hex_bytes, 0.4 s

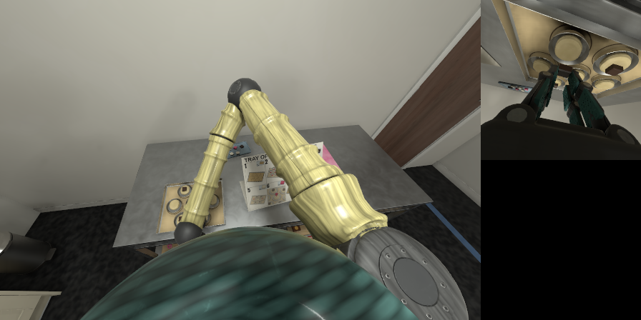R -190 727 300, -9 77 63, -99 -1 -14, 21. Base. Head -20 50. Camera 1627, 0 77 64, 100 0 0

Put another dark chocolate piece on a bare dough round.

8758118937F78007F5D64800800800800800
